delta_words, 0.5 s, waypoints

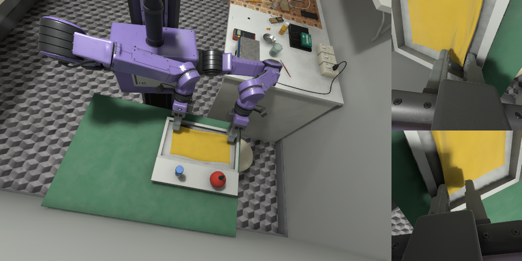R 32 659 312, -7 90 -43, -14 -44 -89, 26. L 257 659 277, -7 90 -43, 14 43 89, 26. Base. Camera 698, 15 90 40, 99 -16 0

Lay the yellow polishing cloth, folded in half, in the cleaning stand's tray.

R right 2 up 72 away 20 tipaway 5 tipright 1 open 44 L right 2 up 72 away 19 tipaway 5 tipright 1 open 44 B500500500
